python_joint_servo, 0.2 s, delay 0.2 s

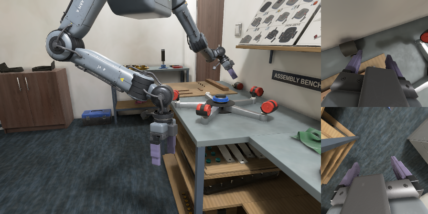R joints -42 12 -4 111 2 -67 22, 171 -295 -12, 4 -11 -99, -21 -97 10, 94. L joints 25 21 91 54 -60 -80 -33, 393 669 107, 57 -17 -81, -10 -99 13, 70. Torso joints 543. Base. Camera 374 -888 363, -32 90 -30, 95 33 -3
right.servo_j([-0.728, 0.213, -0.076, 1.937, 0.030, -1.176, 0.378])
right.gripper.move(0.094)
left.servo_j([0.443, 0.375, 1.589, 0.934, -1.048, -1.391, -0.579])
left.gripper.move(0.070)
torso.move(0.543)
base.move(0.000, 0.000, 0.000)

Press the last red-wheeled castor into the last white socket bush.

right.servo_j([-0.728, 0.212, -0.074, 1.936, 0.029, -1.176, 0.378])
left.servo_j([0.281, 0.272, 1.274, 1.133, -0.505, -1.034, -0.400])
